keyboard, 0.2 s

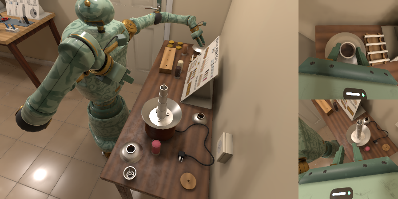R -78 375 439, 39 79 47, 77 0 -64, 27. L 445 712 1268, 56 75 -37, -55 0 -84, 48. Base. Camera 792, 0 74 67, 100 0 0

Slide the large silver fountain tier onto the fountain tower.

L> a13 r42 s26 e3 x10
